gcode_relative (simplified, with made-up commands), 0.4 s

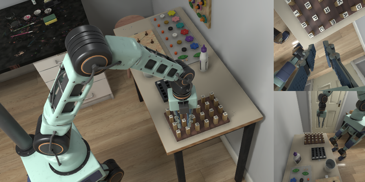R 450 -97 142, -2 0 -100, 85 -52 -2, 24. Base. Camera 95 -621 1126, 23 60 -76, 83 -54 -17

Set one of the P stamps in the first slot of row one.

G91 G1 X28.1 Y42.5 Z-42.8 A0.3 B-0.1 C13.4 S23.5
